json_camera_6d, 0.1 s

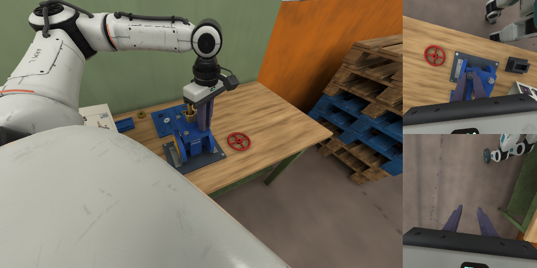R 650 297 7, 0 66 75, -44 -67 59, 45. L 12 -31 479, -1 66 75, -69 54 -48, 16. Base. Head 40 49. Camera 1329, 0 -66 -75
{"right": {"position": [0.650, 0.297, 0.007], "rotation": [-0.897, 0.335, -0.288, -0.442, -0.675, 0.591], "gripper": 0.045}, "left": {"position": [0.012, -0.031, 0.479], "rotation": [0.725, 0.519, -0.452, -0.688, 0.542, -0.482], "gripper": 0.016}, "base": [0.000, 0.000, 0.000], "head": [0.700, 0.850]}

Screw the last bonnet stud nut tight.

{"right": {"position": [0.650, 0.297, 0.007], "rotation": [-0.897, 0.335, -0.288, -0.442, -0.675, 0.591], "gripper": 0.045}, "left": {"position": [0.012, -0.031, 0.479], "rotation": [0.503, 0.651, -0.568, -0.864, 0.375, -0.336], "gripper": 0.011}, "base": [0.000, 0.000, 0.000], "head": [0.700, 0.850]}
